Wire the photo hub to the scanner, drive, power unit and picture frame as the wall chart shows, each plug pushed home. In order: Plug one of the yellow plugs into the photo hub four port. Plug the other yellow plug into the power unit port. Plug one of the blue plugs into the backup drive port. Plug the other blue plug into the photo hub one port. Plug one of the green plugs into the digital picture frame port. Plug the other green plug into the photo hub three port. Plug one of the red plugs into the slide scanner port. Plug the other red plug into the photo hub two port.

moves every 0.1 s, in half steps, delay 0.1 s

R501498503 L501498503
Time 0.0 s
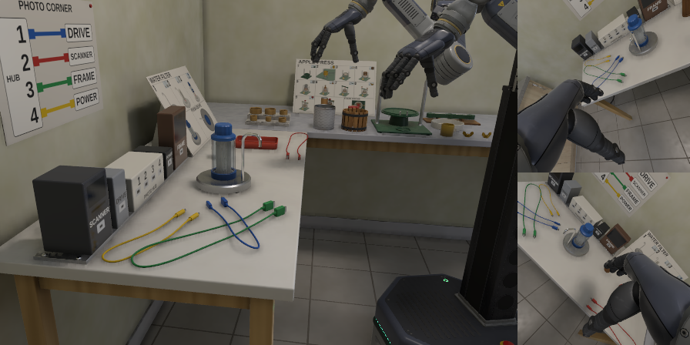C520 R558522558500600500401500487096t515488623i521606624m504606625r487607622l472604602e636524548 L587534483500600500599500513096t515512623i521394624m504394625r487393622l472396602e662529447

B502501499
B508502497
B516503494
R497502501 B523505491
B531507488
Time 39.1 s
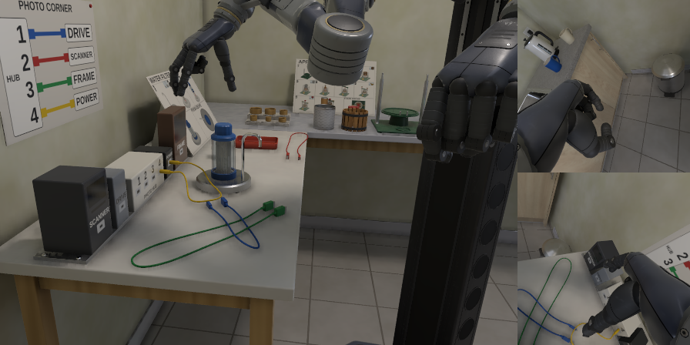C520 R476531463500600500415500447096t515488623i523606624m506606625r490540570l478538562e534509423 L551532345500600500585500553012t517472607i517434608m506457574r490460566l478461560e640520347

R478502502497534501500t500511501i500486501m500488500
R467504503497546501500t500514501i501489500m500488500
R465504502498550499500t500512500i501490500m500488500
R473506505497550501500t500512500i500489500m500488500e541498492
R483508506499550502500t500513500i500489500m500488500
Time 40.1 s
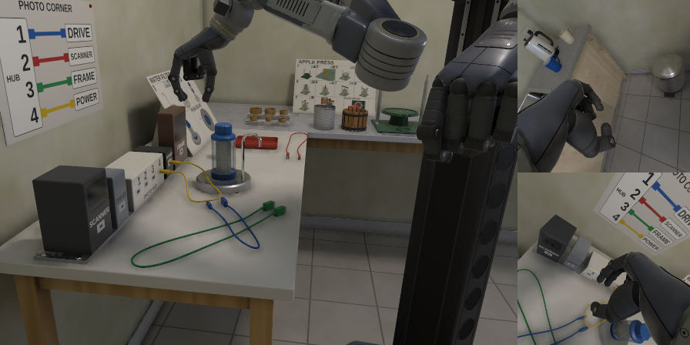C520 R469536465498600497404499528031t515522625i524568626m506570626r490540566l479539560e554511421 L551532345500600500585500553012t517472607i517434608m506457574r490460566l478461560e640520346

R515520518499550502500t500504500m500497500e537502505
R514522520499550502500t500500499
R512526519499550502500t500505499i499497499m500496499r500501499l500500499
R512526519499550502500t500501500i500500499m500499500r500501500l501500500
R514526520497550501500i500501500
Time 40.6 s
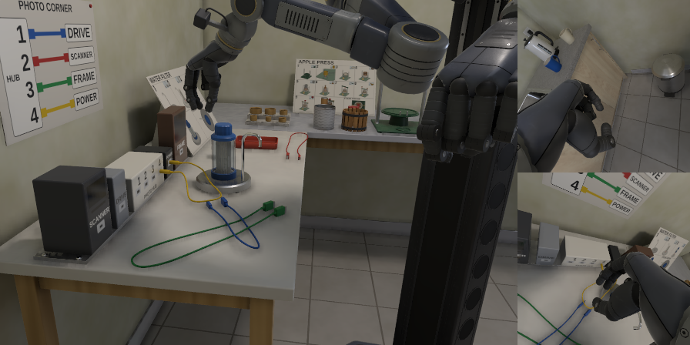C520 R473542470495600498427497569019t515529624i523563625m506564625r490540566l479539559e564512423 L551532345500600500585500553012t517472607i517434608m506457574r490460566l478461560e639520346

R512528519497552501500
R508532520499552502500m500501500
R504534517501550503500
R503536514499550502500e475502497
R501538513499550502500e465498496
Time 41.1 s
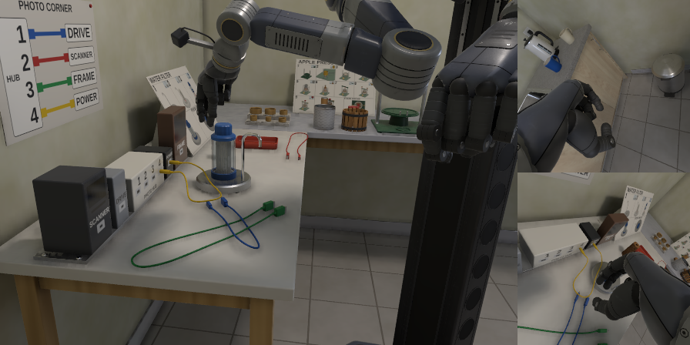C520 R475551474492600501467497594021t515529624i524565626m506565625r490541566l479539560e562515424 L551532345500600500585500553012t517472607i517434608m506457574r490460566l478461560e639520346

R500538513499550502500
R499540515499550502500
R500542513499550502500
R500544513501550503500
R500548513501550503500e445500503
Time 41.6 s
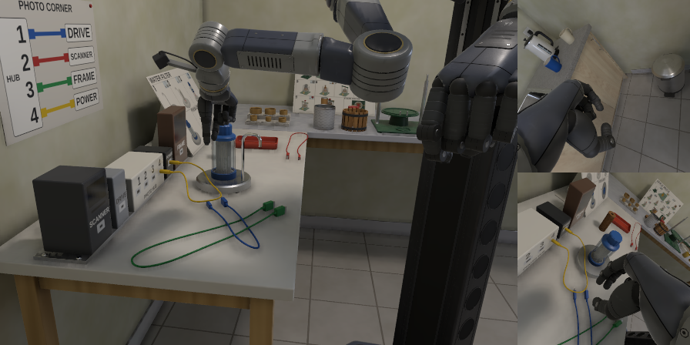C520 R475562477492600505515496599021t515529624i524565626m506565625r490541566l479539560e552515424 L551532345500600500585500553012t517472607i517434608m506457574r490460566l478461560e640520347

R500550513500550500500
R500548513500550500500
R499550515501550503500
R499554515501550503500
R500556513502550501500e435500520
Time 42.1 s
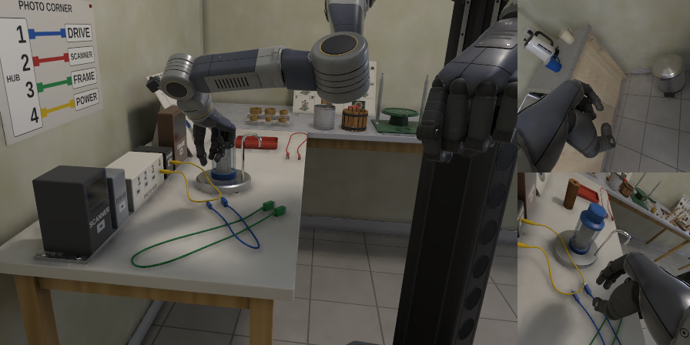C520 R474576480494599510559495581021t515529624i524565626m506565625r490541566l479539560e536517426 L551532345500600500585500553012t517472607i517434608m506457574r490460566l478461560e640520347

R500558513500550500500e433500524
R500560513499550502500e435504531
R499560515501550503500e437506536
R500544511502536501500
R502518505500516500500
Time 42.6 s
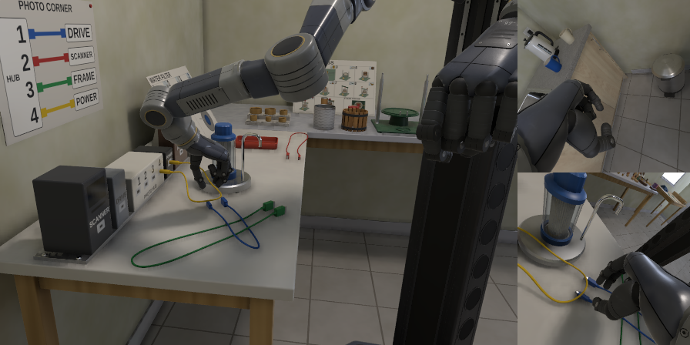C520 R474592483499599514589495545021t515529624i524565626m506565625r490541566l479539560e519518433 L551532345500600500585500553012t517472607i517434608m506457574r490460566l478461560e640520347

hold
hold
R500502500
R502524494
R507546488
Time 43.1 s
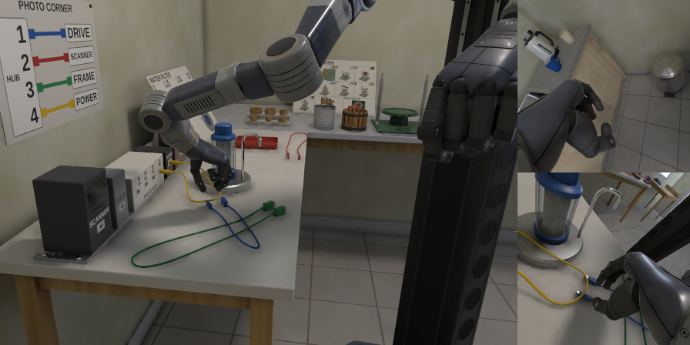C520 R474594483499599513591495542021t515529624i524565626m506565625r490541566l479539560e516518435 L551532345500600500585500553012t517472607i517434608m506457574r490460566l478461560e640520347

R507546492500502500500
R503536499
R500526504
R500516506
R496508511
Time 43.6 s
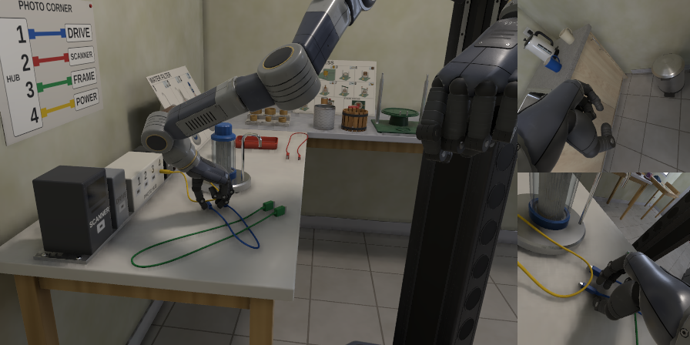C520 R475604482500599514591495541021t515529624i524565626m506565625r490541566l479539560e516522438 L551532345500600500585500553012t517472607i517434608m506457574r490460566l478461560e640520347

R494502517
R493500519e485496505
R494500517
R496502511
hold
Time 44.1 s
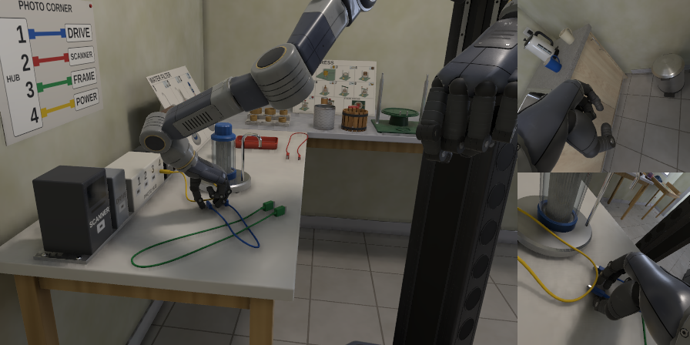C520 R473605485499599513591495541021t515529624i524565626m506565625r490541566l479539560e513522440 L551532345500600500585500553012t517472607i517434608m506457574r490460566l478461560e640520346

hold
hold
hold
hold
R503500503
hold
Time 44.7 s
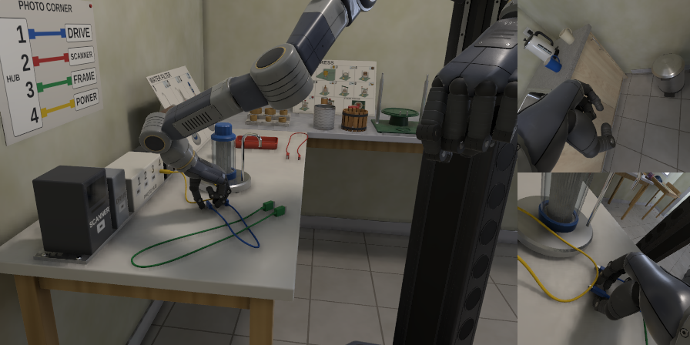C520 R473605485499599514591495541021t515529624i524565626m506565625r490541566l479539560e513523441 L551532345500600500585500553012t517472607i517434608m506457574r490460566l478461560e640520346

hold
hold
Rt500505500i500494500m500495500
hold
Rt500505500i500494500m500495500
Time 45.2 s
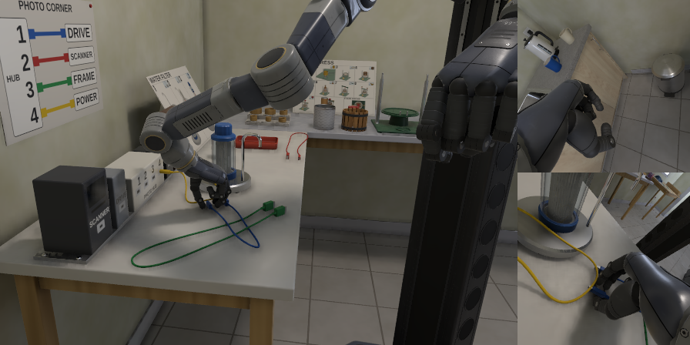C520 R473605486499599514591495541016t515531624i524562626m506562625r490541566l479539560e513523441 L551532345500600500585500553012t517472607i517434608m506457574r490460566l478461560e640520346

Rt500504500i500494500m500495500
Rt500504500i500494500m500495500
Rt500504500i500493500m500495500
Rt499500500m500495500
Rt500504499i499496498m500498499
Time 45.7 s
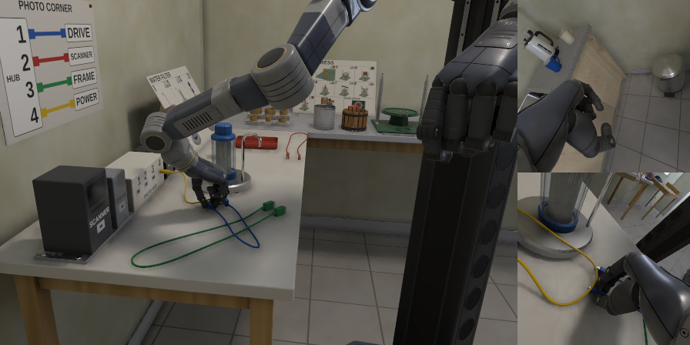C520 R474605486500599514591495541005t515535625i524555627m506556626r490541566l479539560e513523441 L551532345500600500585500553012t517472607i517434608m506457574r490460566l478461560e640520346

Rt501510497i498493497m500495498r500500498l500500498
Rt501515496i498493497m500494497r500500497l500500497
Rt501515495i498492497
Rr500500497l501500497
Rr500500497
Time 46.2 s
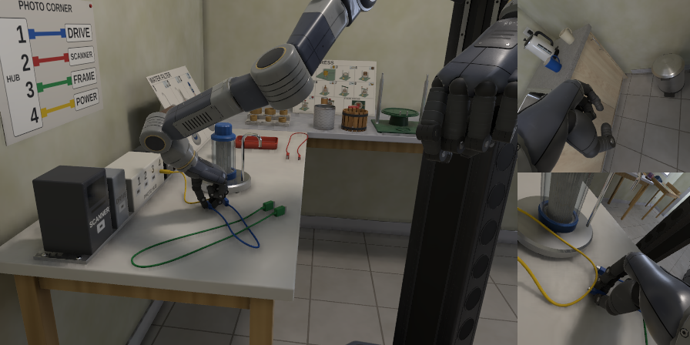C520 R473605486500599513591495541003t515535625i524553626m507554625r490541563l479539557e513523441 L551532345500600500585500553012t517472607i517434608m506457574r490460566l478461560e640520346

Rl500500498
Rr500500497l500500498
hold
Rr499500497l500501498
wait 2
Rr500501499l500501499
R503498499
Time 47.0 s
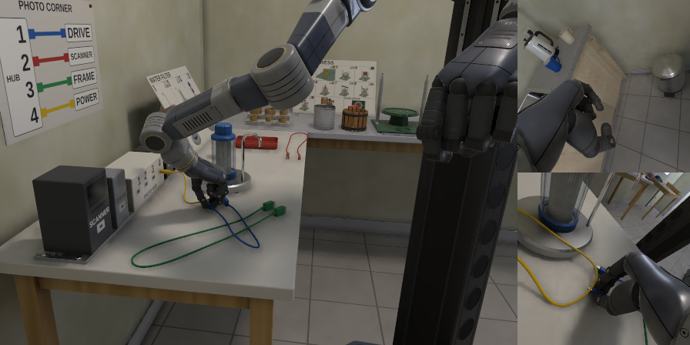C520 R473605486499599513591495541003t515535625i524553626m507554625r490540558l479540552e513523441 L551532345500600500585500553012t517472607i517434608m506457574r490460566l478461560e640520346

R505496491
R508492484r500501499l500501499
R512490479
R513478477
R509458482r500501499
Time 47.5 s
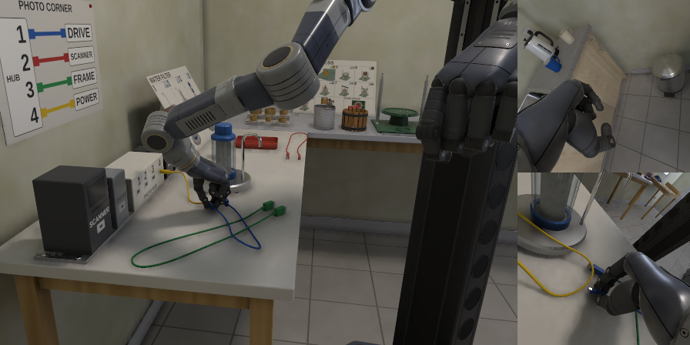C520 R475603482499599514591495541003t515536624i524553626m507555626r490542556l478542551e516522438 L551532345500600500585500553012t517472607i517434608m506457574r490460566l478461560e640520346

R505456491
R503476499
hold
R501500503
hold
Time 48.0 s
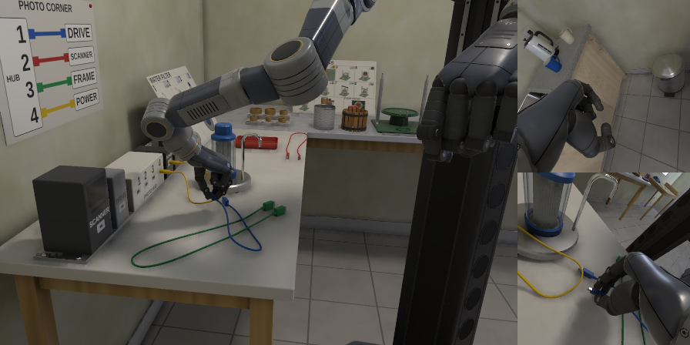C520 R476596479499599513591495541003t515536624i524553626m507555626r490543556l478542551e519519434 L551532345500600500585500553012t517472607i517434608m506457574r490460566l478461560e640520346

R497498497494496511500t502517494i498491496m499492496e506490489
R488494487484490526500t502518494i498490496
R482490480477486538500
R480490480475486544500i497491497
R477490481475486544500
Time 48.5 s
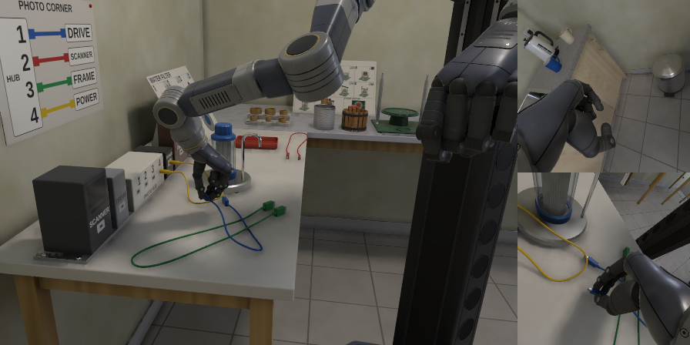C520 R472595475478598500586520547003t515536625i525552626m507555625r490543556l478542551e525517430 L551532345500600500585500553012t517472607i517434608m506457574r490460566l478461560e640520347

R477492481474486541500
R477494481472486541500
R477496481472486541500
R477498481472486541500
R477498483470486540500
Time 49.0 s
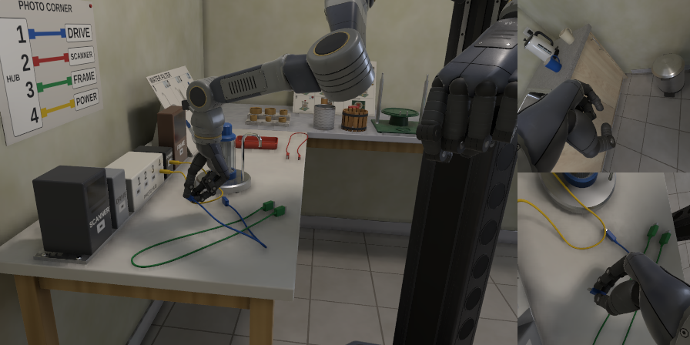C520 R465593468444578471563562546003t515536625i524553626m507555625r490543556l478542551e536516425 L551532345500600500585500553012t517472607i517434608m506457574r490460566l478461560e640520347

R475498482468486539500
R474500479469484537500
R474504479469484537500
R474504479467486537500
R474504479465486536500
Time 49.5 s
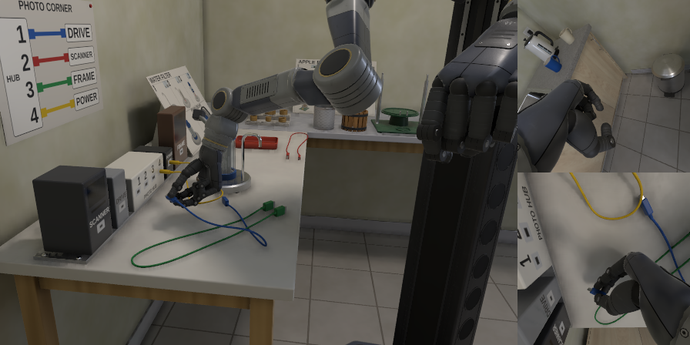C520 R457592461428542445530591530003t515536625i524553626m507555625r490543556l478542551e540522428 L551532345500600500585500553012t517472607i517434608m506457574r490460566l478461560e640520347

R472506479463484535500
R461514483467486530500
R443526492476492523500
R449526498487496512500
R476514502494498504500
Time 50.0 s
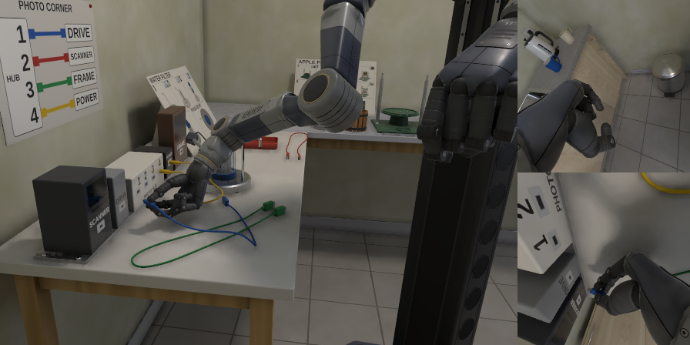C520 R445594456428505431501600506003t515536625i524553626m507555625r490543556l478542551e535533439 L551532345500600500585500553012t517472607i517434608m506457574r490460566l478461560e640520347

hold
hold
hold
hold
R501502496 L460502521500502500500
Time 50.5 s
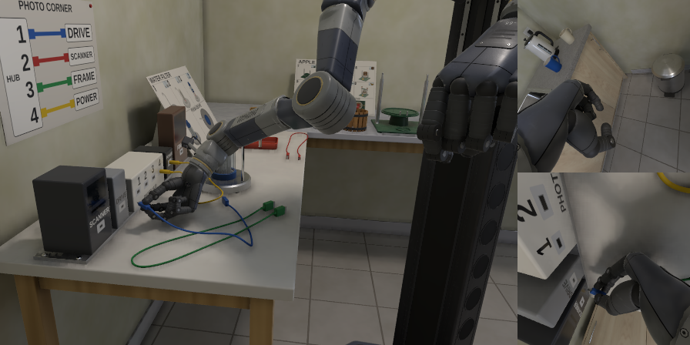C520 R444595456428504430500600505003t515536625i524553626m507555625r490543556l478542551e533534441 L551532345500600500585500553012t517472607i517434608m506457574r490460566l478461560e640520347

R498504493498498499500 L421504539500506500500
R479508499 L409506549500506500500
R464510506 L412508557500506500500e394486463
R476506506 L423510569499506502500e398488475
R494500504 L433512575499506502500e402494489
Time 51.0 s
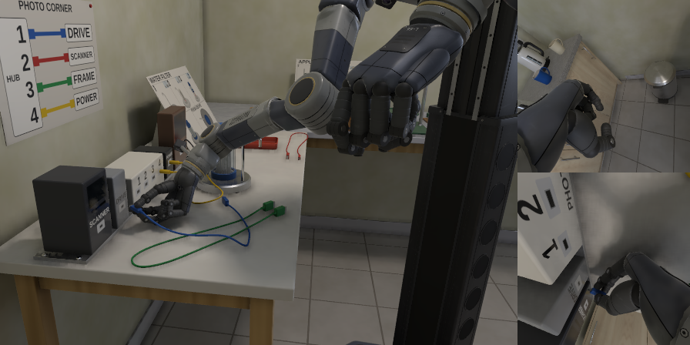C520 R439597456429504430501600504003t515536625i524553626m507555625r490543556l478542551e530535443 L530534356501600501587499549012t517472607i517434608m506457574r490460566l478461560e618517337

L437516577499508502500e401498501
L434520574499508502500e405500509
L429524570500506500500e406500516
L424526566500506500500e411500522
L423530563499508502500e417500527
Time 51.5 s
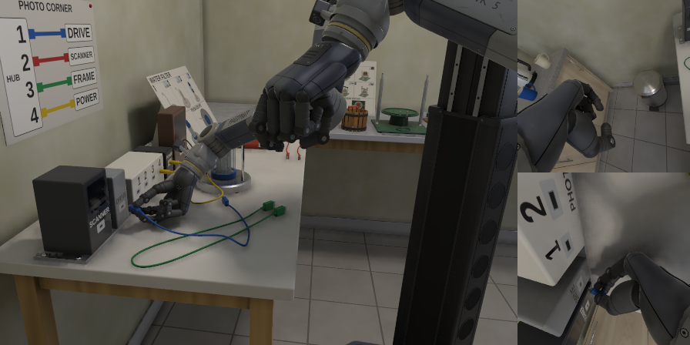C520 R438597456429504430501600504003t515536625i524553626m507555625r490543556l478542551e529535443 L511539376501600500590499543012t517472607i517434608m506457574r490460566l478461560e591516337

L426532562499508502500e424502531
L428534561499506502500e431502536
L429536559499506502500e436500540
L430538557501506503500e439500543
L430542557502506501500e442502547
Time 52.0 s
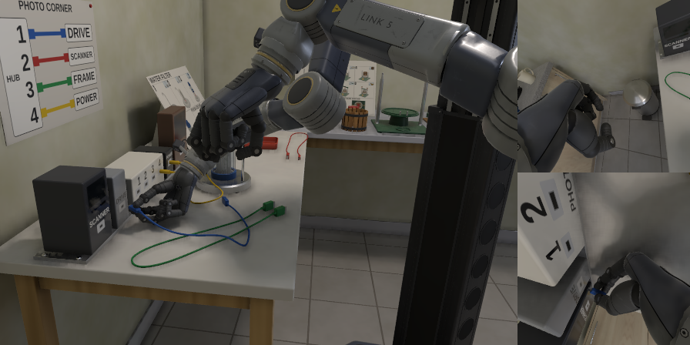C520 R438597456429504430501600504003t515536625i524553626m507555625r490543556l478542551e529535443 L490549392501600500593499537012t517472607i517434608m506457574r490460566l478461560e570516346

L428544554499506502500e445502550
L430544555499506502500e448500553
L432546556501506503500e451498556
L431548553501506503500e454498560
L432550551499506502500e456498567
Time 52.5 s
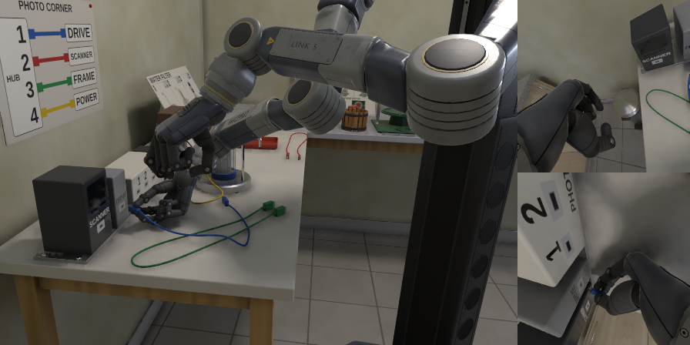C520 R438597456429504430501600504003t515536625i524553626m507555625r490543556l478542551e529535443 L470562408501600500595499532012t517472607i517434608m506457574r490460566l478461560e554516361

L434552552499506502500e458496572
R502498501 L434554550501506503500e460492579
L438550545501504503500
L464530527501502503500
L489508507
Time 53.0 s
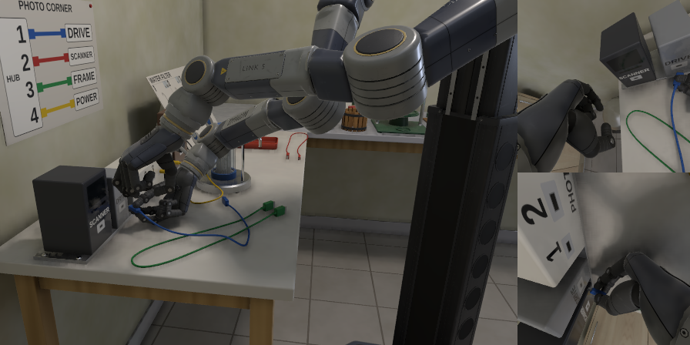C520 R438597456429504430501600504003t515536625i524553626m507555625r490543556l478542551e529535443 L452576421501600499596499527012t517472607i517434608m506457574r490460566l478461560e542514382

hold
hold
hold
hold
hold
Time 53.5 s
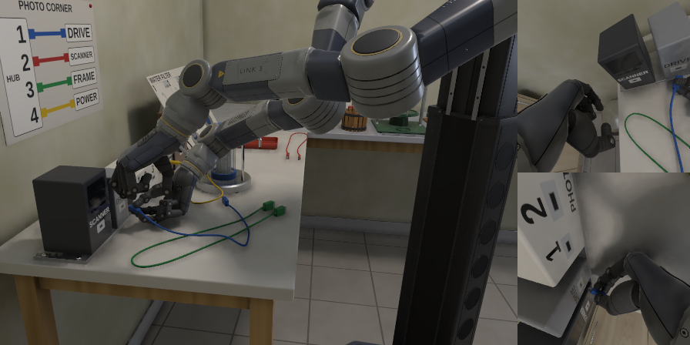C520 R438597456429504430501600504003t515536625i524553626m507555625r490543556l478542551e529535444 L451577421500600500596500527012t517472607i517434608m506457574r490460566l478461560e542514384

R501496498 L501500496
hold
hold
hold
hold
R499498504499486497500t502520493i497488495
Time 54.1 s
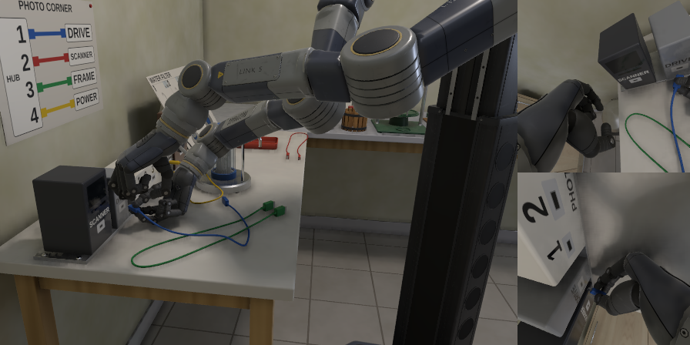C520 R438596456429504430501600504003t515536625i524553626m507555625r490543556l478542551e529535443 L451577421500600500596500527012t517472607i517434608m506457574r490460566l478461560e542514384

R496500509498470495500t502521492m499491496
R495502513498466493500t502522492
R496500511498466493500m499490495 L502498501
R494498511496464492500
R494498511496464492500
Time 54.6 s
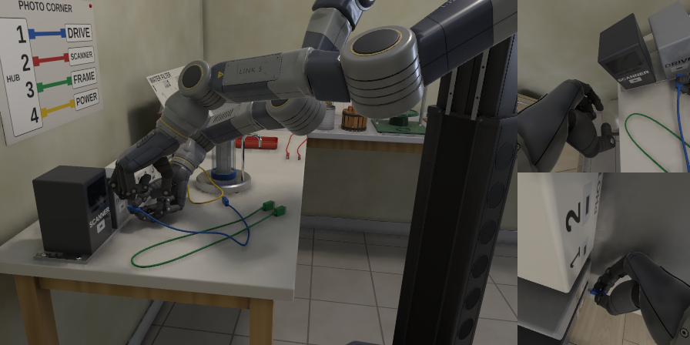C520 R437597457448505415505600503002t514536624i523553626m507555626r490543556l478542551e520538453 L451577421500600500596500527012t517472607i517434608m506457574r490460566l478461560e542514384

R492498510498466493500
R492498510498468493500
R493498508500480496500
R492498504
R494498498
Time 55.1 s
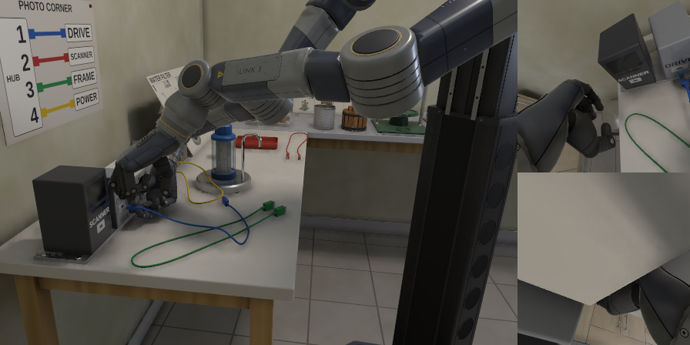C520 R436597460475506403511599503002t514536625i523553626m507555626r490543556l478542551e506536467 L451577421500600500596500527012t517472607i517434608m506457574r490460566l478461560e542514384

R494496500
R491496501
R489496502
R489496502
hold
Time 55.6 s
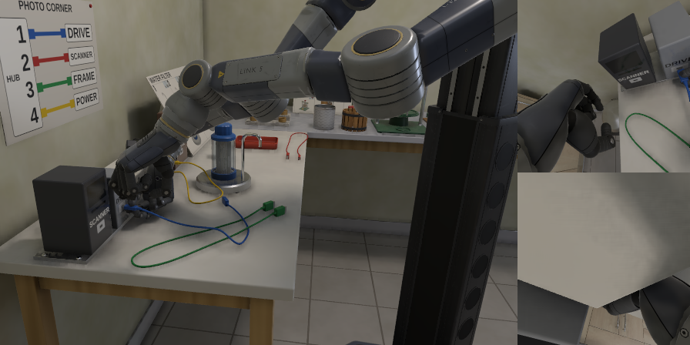C520 R434597460476506403511599504002t513536624i523552626m507555626r490543556l478542551e504535469 L451577421500600500596500527012t517472607i517434608m506457574r490460566l478461560e542514384

R494494500t506521492
hold
Rt508525490i497487494m498487493
R491494501t509533485i496483492m498483491
R487492501t509534484i496482492
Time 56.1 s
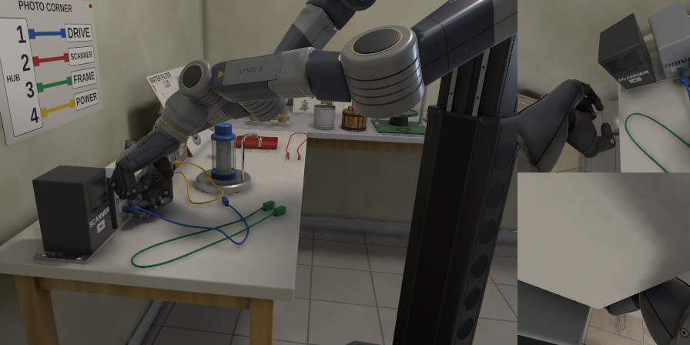C520 R434597460476506403511599504002t512537624i523552626m507555626r490543556l478542551e504535469 L451577421500600500596500527012t517472607i517434608m506457574r490460566l478461560e542514384

R484492503499502502500
R482492502t511534484m500482490
R480490501
R478488502t509534483i494484492m500483490
R476488502
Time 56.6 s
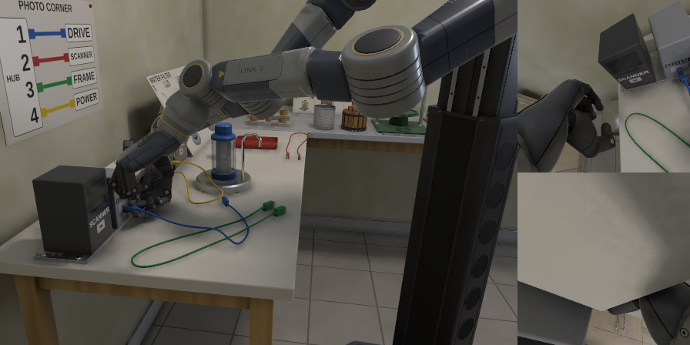C520 R433597460477507403511599504001t510537624i525551626m507555626r490543556l478542551e503534471 L452577421500600500596500527012t517472607i517434608m506457574r490460566l478461560e542514384

hold
hold
hold
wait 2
R489488500t504518494i496492497m501491496
R503490499t500499500i500499500m500499500
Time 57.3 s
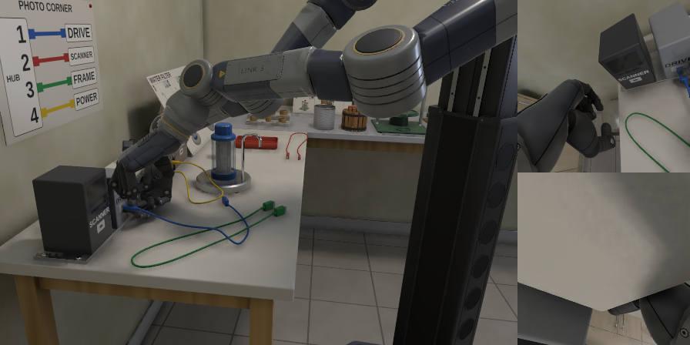C520 R433597460477507403513599504001t510537624i525550625m504555626r490543556l478542551e502534471 L452577421500600500596500527012t517472607i517434608m506457574r490460566l478461560e542514384

R505492498t500498500i500501500m500501500
Rt500497500i501501499m499503500
R506492496t500498500i501506501m499504500
R510494495t501496500i500508500m500506500r500499502l500499501
R512496496t503499500i500509500m502503500r500497503l501497503
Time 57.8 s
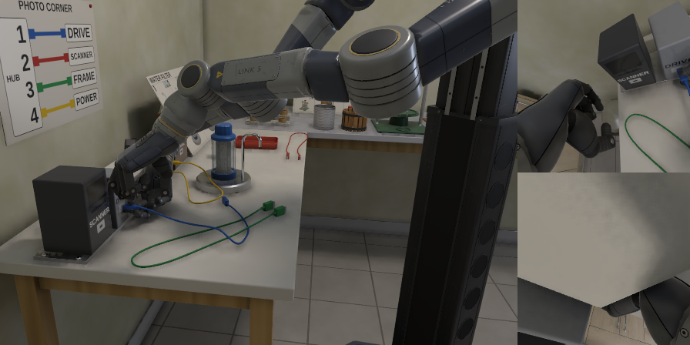C520 R433596460475506403511599504008t510533624i526555626m503558626r490543556l478542551e504535469 L451577421500600500596500527012t517472607i517434608m506457574r490460566l478461560e542514384

R512498496t504500500i498504499r500498506l500499504
Ri498501499m502499499r500499504l500499503
R504498500t502501500l500501504
Ri499499500r500500502l501499504
Rl501499504
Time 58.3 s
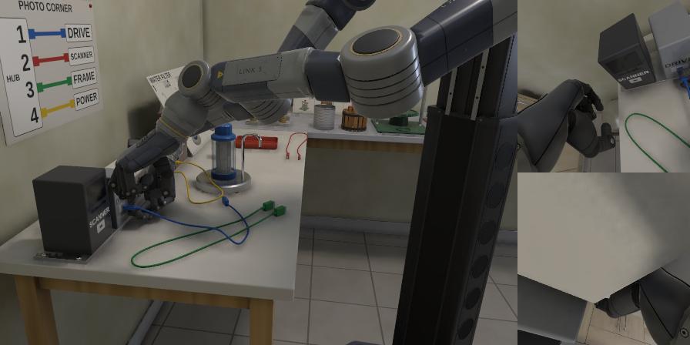C520 R435596459475506403510599504014t514532624i524561625m506560625r490540561l478540556e506536467 L451577421500600500596500527012t517472607i517434608m506457574r490460566l478461560e542514384

Rr500500502
Rr500500502
Rr500500502
R503496497r500500502
hold
hold
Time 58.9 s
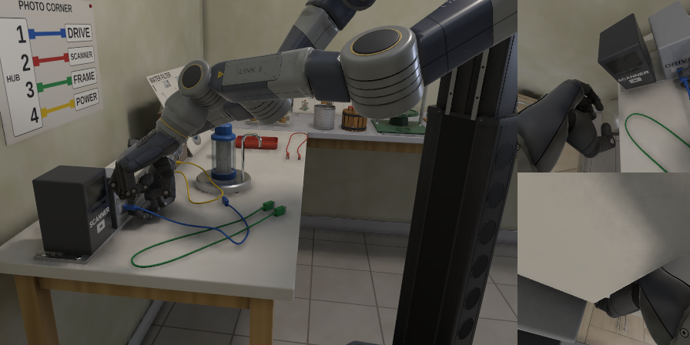C520 R435596459475506403510599503013t514532624i524561625m506560625r490540565l479539560e506536467 L451577421500600500596500527012t517472607i517434608m506457574r490460566l478461560e542514384

R504498500
hold
Rt501506500i500495500m500496500
R502500501
Rt500505500i500494500m500495500
R503500499t500501500i500494500m501500500
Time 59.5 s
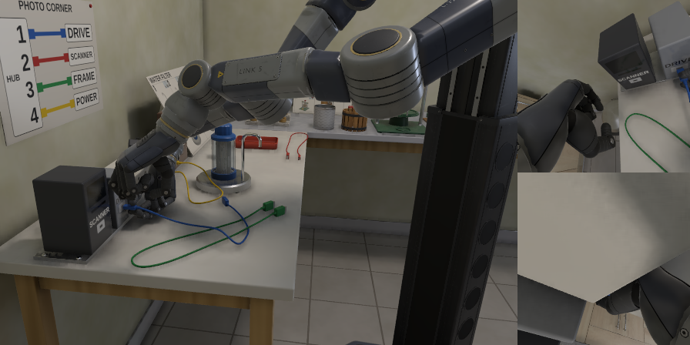C520 R435596459475506403510599503006t515536625i524557626m506558625r490540566l479539560e506536467 L451577421500600500596500527012t517472607i517434608m506457574r490460566l478461560e542514384

R501500498t500503499i500499499m500499499
Rt502515495i498494497m500494497r500500499l500501499
Rt504527488i497489494m499488494r500500497l501500497
Rt505534483i496484493m499484492l501500497
R500498500r500500497l501500497
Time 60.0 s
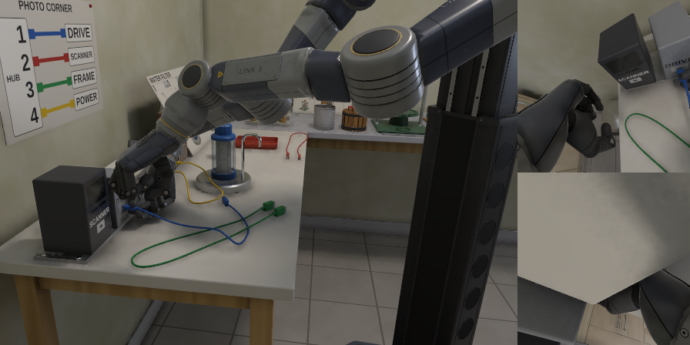C520 R435597459475506403510599503002t514539624i523555625m507557625r490540564l479539558e506536467 L451577421500600500596500527012t517472607i517434608m506457574r490460566l478461560e542514384

R497496501r500500497l500500497
R492494504r500500497
R490494503r500500497l500500498
R487494501r500500497l500501498
R484494503
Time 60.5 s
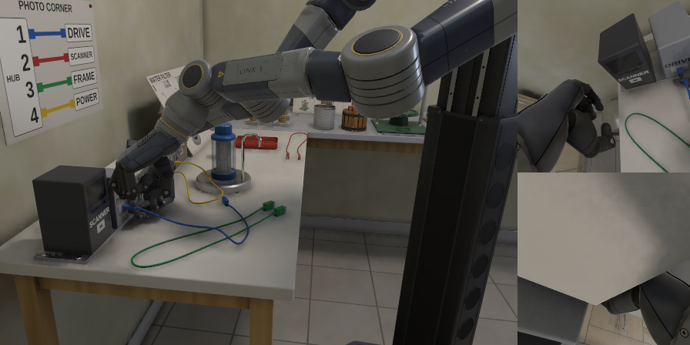C520 R435597459476506403511599504001t512539624i521555625m510557625r491540559l479539554e505535468 L451577421500600500596500527012t517472607i517434608m506457574r490460566l478461560e542514384

R482492502
R480490503r499501499l500501499
R480490503
R482490504
R482490504t511530485i499483492m495484491r500501499l500501499
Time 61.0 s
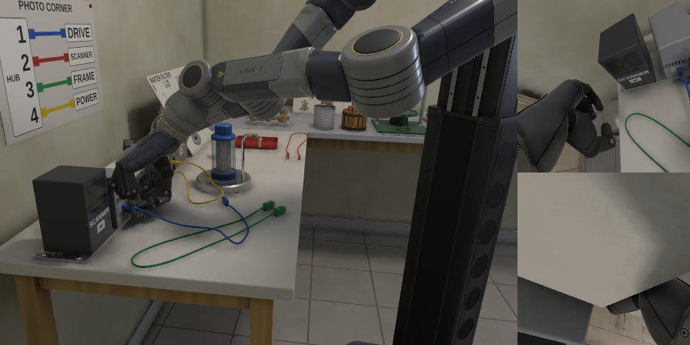C520 R433597460476506403511599504001t509540623i521555625m510557625r490540557l478541552e503534470 L451577421500600500596500527012t517472607i517434608m506457574r490460566l478461560e542514384

Rt510530485m495484492
R484490503
Ri497484493m503484491r500502499
hold
R493492502t506516494i499492497m502492496r500501500
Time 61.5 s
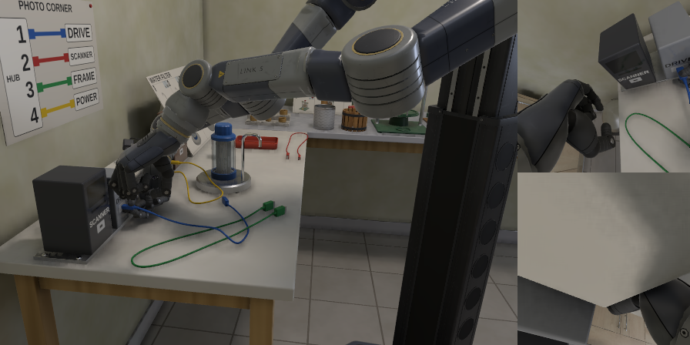C520 R432596460475506403511599503001t506540623i522555625m504557625r490542556l478542551e503534470 L451577421500600500596500527012t517472607i517434608m506457574r490460566l478461560e542514384

R504496500t500499500i501500500m497499500r500499500
R509496499t500498500i501501500m496501500
Rt500497500i500502500m497502500r500499500
Rt500497500i500503500m499503500
R506498502t502492500i500507499m500507499r500499502l500499501
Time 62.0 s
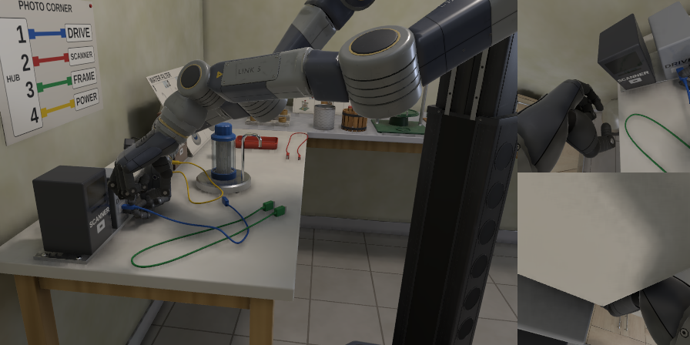C520 R432596460475506403510599503007t506537623i523558626m501560626r490541556l478542551e504535469 L451577421500600500596500527012t517472607i517434608m506457574r490460566l478461560e542514384

R511496511t505493501m502506500r500499504l501497503
R516494525t506495501m504502500l500499504
R526486529t505498501r500500506l500499503
R539476521t503499501i500501501m503499500l500500502
R548466507r500500504l500500502e525508469
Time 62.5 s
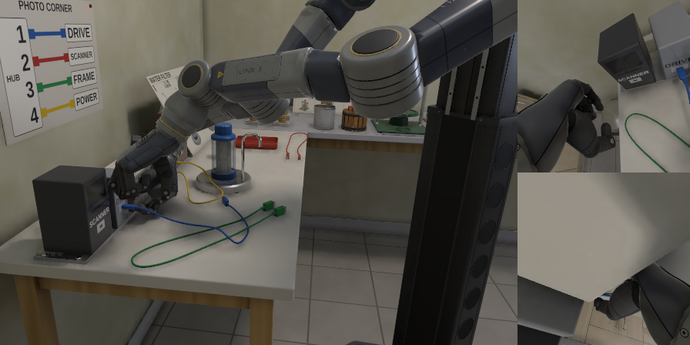C520 R437594465475506403510599504020t513529624i523564625m505564625r490540562l478540555e505536469 L451577421500600500596500527012t517472607i517434608m506457574r490460566l478461560e542514384

R552460498t502500500l501500502
R543448495r500500502
R527430495l500500502
R516438497l500500502
R507468498
